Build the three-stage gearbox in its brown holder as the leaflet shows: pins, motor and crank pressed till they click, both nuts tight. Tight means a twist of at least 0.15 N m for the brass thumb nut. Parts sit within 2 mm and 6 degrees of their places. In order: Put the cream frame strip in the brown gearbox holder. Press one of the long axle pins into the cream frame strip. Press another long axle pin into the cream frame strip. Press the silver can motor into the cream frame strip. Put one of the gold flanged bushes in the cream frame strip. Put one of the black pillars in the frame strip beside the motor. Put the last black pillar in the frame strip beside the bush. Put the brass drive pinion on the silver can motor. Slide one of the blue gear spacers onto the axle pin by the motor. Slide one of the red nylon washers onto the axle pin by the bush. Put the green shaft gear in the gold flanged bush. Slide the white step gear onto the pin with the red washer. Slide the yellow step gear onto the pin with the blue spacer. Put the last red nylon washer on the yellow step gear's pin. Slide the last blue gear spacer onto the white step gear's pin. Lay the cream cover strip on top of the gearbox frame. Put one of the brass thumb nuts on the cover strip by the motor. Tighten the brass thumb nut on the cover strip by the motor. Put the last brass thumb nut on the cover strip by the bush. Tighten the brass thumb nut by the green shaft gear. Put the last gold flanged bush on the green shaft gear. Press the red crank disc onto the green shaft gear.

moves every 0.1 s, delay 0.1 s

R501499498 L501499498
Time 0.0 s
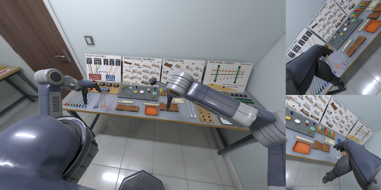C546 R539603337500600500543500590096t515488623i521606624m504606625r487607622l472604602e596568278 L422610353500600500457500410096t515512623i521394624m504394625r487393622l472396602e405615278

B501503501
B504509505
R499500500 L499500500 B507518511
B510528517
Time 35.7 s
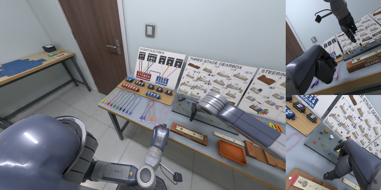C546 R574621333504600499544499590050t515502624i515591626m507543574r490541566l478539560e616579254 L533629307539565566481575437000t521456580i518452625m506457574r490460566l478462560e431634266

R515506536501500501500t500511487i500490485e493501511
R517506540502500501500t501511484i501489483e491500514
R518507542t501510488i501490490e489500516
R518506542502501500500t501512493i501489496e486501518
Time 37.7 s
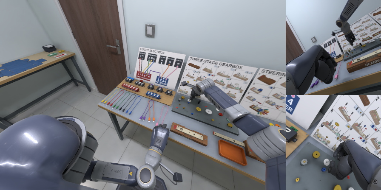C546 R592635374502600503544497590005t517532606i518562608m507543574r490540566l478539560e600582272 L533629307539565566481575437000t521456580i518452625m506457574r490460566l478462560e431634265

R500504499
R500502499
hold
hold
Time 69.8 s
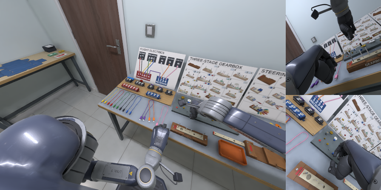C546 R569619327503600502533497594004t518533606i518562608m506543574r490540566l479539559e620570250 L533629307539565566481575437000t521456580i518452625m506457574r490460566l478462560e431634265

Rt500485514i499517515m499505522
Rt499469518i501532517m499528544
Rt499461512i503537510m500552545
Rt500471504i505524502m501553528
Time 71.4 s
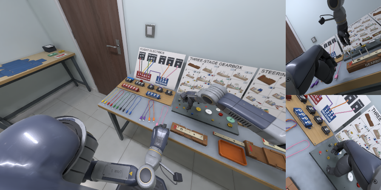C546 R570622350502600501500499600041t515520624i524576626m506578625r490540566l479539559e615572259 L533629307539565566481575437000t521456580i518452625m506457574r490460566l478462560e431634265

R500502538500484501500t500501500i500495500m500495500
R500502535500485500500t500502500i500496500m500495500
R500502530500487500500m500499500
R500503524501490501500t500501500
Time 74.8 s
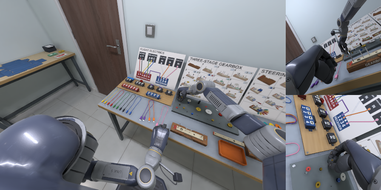C546 R570637373500600500468500595010t515532625i524556626m506558625r490540566l478539560e599582273 L533629307539565566481575437000t521456580i518452625m506457574r490460566l478462560e431634265

Rt502520493i498492497m500493497l501500497
R500499499t502519493i498491496m499491496r500500497l501500497
Ri498490496r500500497
Rr500500497l500500498
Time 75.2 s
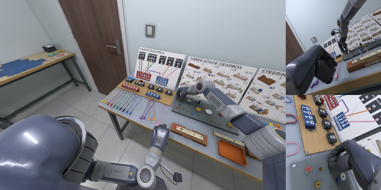C546 R570637373500600500468500595007t515536624i524557625m506558625r490540562l479539556e599582273 L533629307539565566481575437000t521456580i518452625m506457574r490460566l478462560e431634265

Rr500500497l500500498
hold
R500497499r500501497l500501498
R499493499
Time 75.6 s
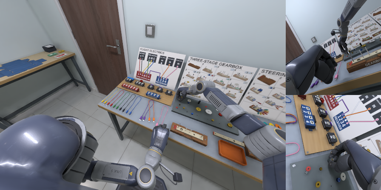C546 R571637373500600500468500595007t515536624i524557625m505558625r490540559l479540554e599582273 L533629307539565566481575437000t521456580i518452625m506457574r490460566l478462560e431634265

R499490499
R500489499r499501498l500501498
R500486499500501500500
R500481499500503500500
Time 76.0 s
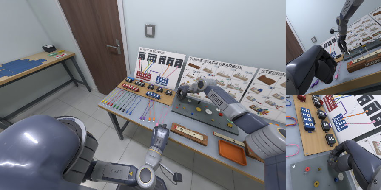C546 R571632373500600500469500595007t515536624i524557625m505558625r490541557l478541552e600580273 L533629307539565566481575437000t521456580i518452625m506457574r490460566l478462560e431634265

R499479497500504500500r500502499l500501499
R498479493500505500500e507486498
R496483485500505499500
R495490476500506499500
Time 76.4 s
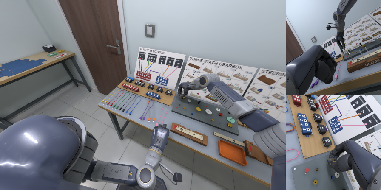C546 R570624370500600500475500597007t515536624i524557625m505558625r490543556l478542551e603574271 L533629307539565566481575437000t521456580i518452625m506457574r490460566l478462560e431634265

R493494468500508500500
R491495460500509501500e522492477
R489495455500510500500e521491476
R489494453500511500500e518493477
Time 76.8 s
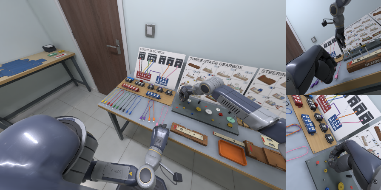C546 R566621354500600501488499599007t515536624i524557625m505558625r490543556l478542551e613571261 L533629307539565566481575437000t521456580i518452625m506457574r490460566l478462560e431634265

R489494453500511500500e514495480
R489495453500511500500e512497481
R489496453499512500500e509497485
R489496453499512500500e508495487
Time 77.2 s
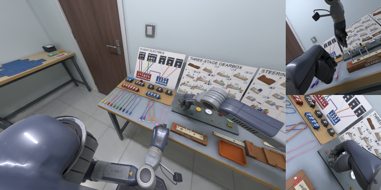C546 R562619334500600502506498600007t515536624i524557625m505558625r490543556l478542551e619570253 L533629307539565566481575437000t521456580i518452625m506457574r490460566l478462560e431634265

R489497456500510500500
R490498461500509500500
R492502469499508500500
R494508478499506500500t501517494
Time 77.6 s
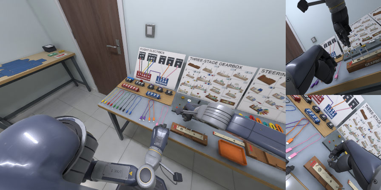C546 R558619317500600503520497598007t515536624i524557625m505558625r490543556l478542551e621570249 L533629307539565566481575437000t521456580i518452625m506457574r490460566l478462560e431634266

R496515486499505499500e498505503
R498522494499506499500e496510506
R499525498499505500500e497512504
R499522499
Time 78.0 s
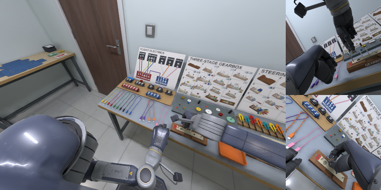C546 R557628313501600501528498596007t515536624i524557625m505558625r490543556l478542551e620574250 L533629307539565566481575437000t521456580i518452625m506457574r490460566l478462560e431634265

R499513499
R499505499
hold
hold
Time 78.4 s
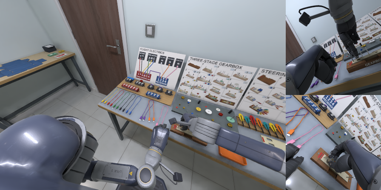C546 R557631313501600501528498596007t515536624i524557625m505558625r490543556l478542551e619576250 L533629307539565566481575437000t521456580i518452625m506457574r490460566l478462560e431634266

R500504500
R500507500
R500506500
R500503500
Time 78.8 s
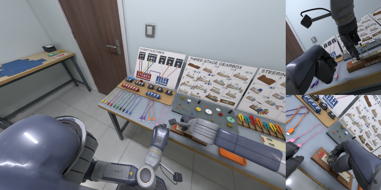C546 R557633314501600501528499596007t515536624i524557625m505558625r490543556l478542551e619577250 L533629307539565566481575437000t521456580i518452625m506457574r490460566l478462560e431634265

R500502499
R499501499
R499501499
hold
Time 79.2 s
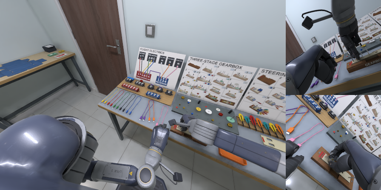C546 R557634314501600501528499596007t515536624i524557625m505558625r490543556l478542551e619578250 L533629307539565566481575437000t521456580i518452625m506457574r490460566l478462560e431634266

hold
hold
R499501500t502521492i498487496m500489495
R499502500t502522491i498487495
R500503499i497487495m500488494
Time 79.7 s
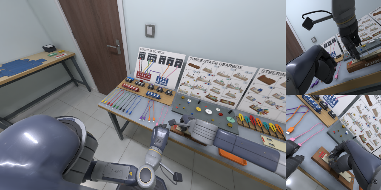C546 R557635314501600501528499596006t515536624i525556625m505558625r490543556l478542551e619578250 L533629307539565566481575437000t521456580i518452625m506457574r490460566l478462560e431634266

R500503499
R500504499t502522491
R500505499500501500500
R500506499
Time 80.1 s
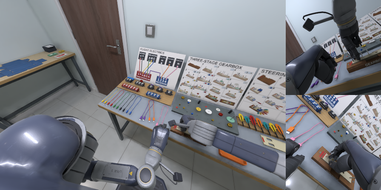C546 R558636314501600502528498596006t514536624i524555625m506558625r490543556l478542551e619579250 L533629307539564566481575437000t521456580i518452625m506457574r490460566l478462560e431634266

R500508499
R500509499
R500509499
R500510498t504524491m500490496
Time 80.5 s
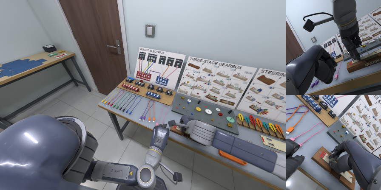C545 R558636315501600503528497596006t514535624i523555625m505557624r490543556l478542551e619580250 L533629308539564566481575437000t521456580i518452625m506457574r490460566l478462560e431634266

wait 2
R500507499
R500504499e500496502
R500501499e500495502
R500500499e500499500
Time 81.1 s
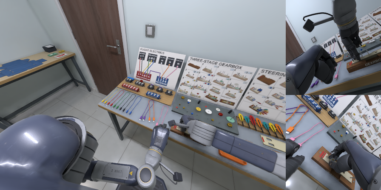C546 R558636314501600502528498596006t514536624i523555625m506558625r490543556l478542551e619578251 L533629307539565566481575437000t521456580i518452625m506457574r490460566l478462560e431634266

R500500499
hold
R500500499
hold
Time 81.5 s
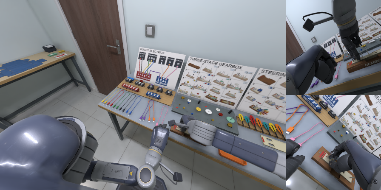C546 R557636314501600502528498596006t514536624i523555625m506558625r490543556l478542551e619579250 L533629307539565566481575437000t521456580i518452625m506457574r490460566l478462560e431634266

R500500499t502518494i498491497m500491496
Rt501506498i499497499m500497499
Rt500499500i500501500m500501500
Rt500498500i500502500m500502500
